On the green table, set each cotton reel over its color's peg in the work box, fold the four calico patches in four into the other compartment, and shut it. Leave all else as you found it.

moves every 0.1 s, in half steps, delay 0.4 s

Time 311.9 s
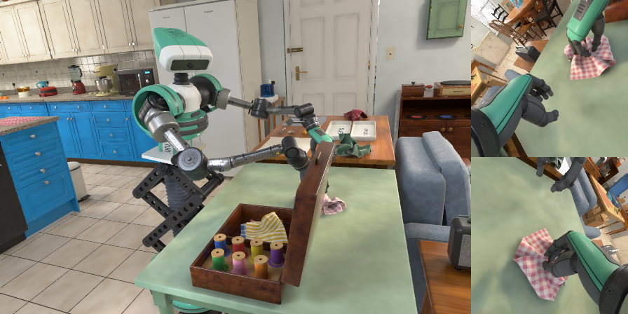C519 R556632518498600493586505551004t516537625i521557625m504556625r487556622l472559609e456592515 L575617562499600501444499583034t515477624i521429625m504429625r488428622l473426609e526577658

Rt500506499i500493498
Rt501505498i500496498m500498499
Rt501512496i499493497m500496498l501499500
Rt502518495i499492497m500495498
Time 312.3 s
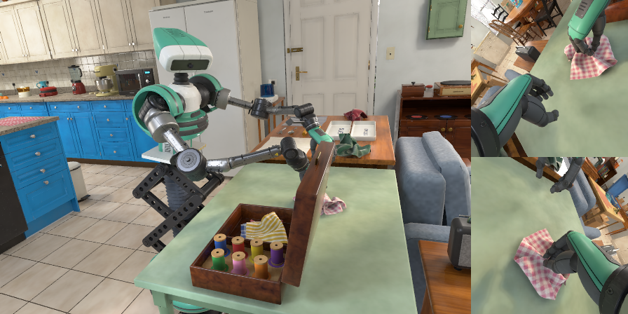C519 R555632518499600495586504551000t515541625i521554626m504550626r487549622l472552609e455593515 L575617562499600501444499583034t515477624i521429625m504429625r488428622l473426609e526577658

hold
hold
Rt502517494i499492497
hold
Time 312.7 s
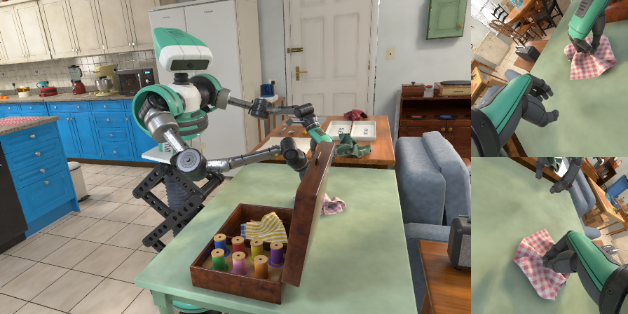C519 R555632518499600495586503551000t514540626i521550625m504547625r487547622l472549609e455593515 L575617562499600501444499583034t515477624i521429625m504429625r488428622l473426609e526577658

hold
hold
R498492498500502500500 L499504494
R493484497502502500500 L498508490
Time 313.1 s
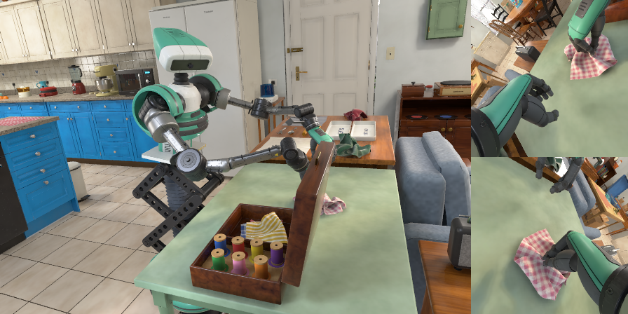C519 R555632518499600495586503551000t514541626i521550625m504547626r487547622l473549609e455593515 L575617562499600501444499583034t515477624i521429625m504429625r488428622l473426609e526577658

R491476494504504499500 L497514484
R489472494506504499500 L495518478
R486472493506506499500 L497520476
R484472491504506499500 L497520476
R481474488502508500500 L497518476
